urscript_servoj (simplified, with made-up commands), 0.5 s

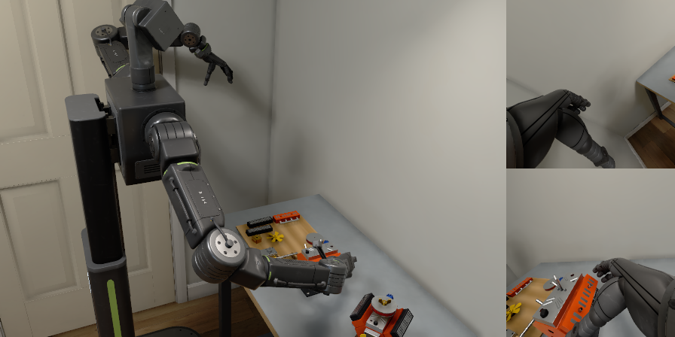R joints -2 62 -16 81 135 -43 -25, 462 -358 116, 1 81 -58, 100 -1 1, 81, tips 12 -16 101, 17 95 101, 3 95 102, -11 91 102, -23 87 86. L joints 39 112 -25 125 97 -59 27, 400 397 422, 0 0 -100, -100 0 0, 81, tips 13 10 103, 18 -89 104, 3 -90 105, -11 -90 102, -24 -88 86. Torso joints 816. Base. Camera -166 -1238 940, 36 82 -45, 92 -39 2
right: servoj([-0.0327, 1.0770, -0.2804, 1.4054, 2.3490, -0.7587, -0.4405])
right: rq_move(0)
right: set_thumb([0.012, -0.016, 0.101])
right: set_index([0.017, 0.095, 0.101])
right: set_middle([0.003, 0.095, 0.102])
right: set_ring([-0.011, 0.091, 0.102])
right: set_little([-0.023, 0.087, 0.086])
left: servoj([0.6833, 1.9626, -0.4448, 2.1758, 1.6974, -1.0287, 0.4734])
left: rq_move(0)
left: set_thumb([0.013, 0.010, 0.103])
left: set_index([0.018, -0.089, 0.104])
left: set_middle([0.003, -0.090, 0.105])
left: set_ring([-0.011, -0.090, 0.102])
left: set_little([-0.024, -0.088, 0.086])
set_torso([0.816])
set_base([0.000, 0.000, 0.0000])

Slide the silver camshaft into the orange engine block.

right: servoj([-0.2638, 1.3318, -0.0847, 1.6914, 2.4726, -0.6303, -0.2959])
right: set_thumb([0.012, -0.021, 0.098])
right: set_index([0.017, 0.100, 0.098])
right: set_middle([0.003, 0.100, 0.099])
right: set_ring([-0.011, 0.101, 0.095])
right: set_little([-0.024, 0.097, 0.079])
left: servoj([0.6835, 1.9626, -0.4427, 2.1748, 1.6992, -1.0309, 0.4724])
set_base([0.000, 0.000, -0.0003])
